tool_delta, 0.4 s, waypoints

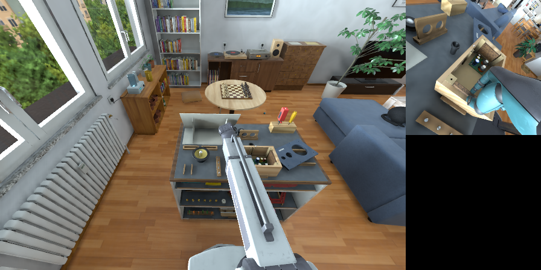R 192 739 604, -21 98 2, 98 21 -1, 0, tips 16 42 121, 16 64 122, 7 32 70, -8 29 64, -17 31 56. Base. Camera 879, 0 69 73, 100 0 0

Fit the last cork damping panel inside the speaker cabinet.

R499500501518500501500t500509496i501491498m500500500r500500498l501500501 B500500500
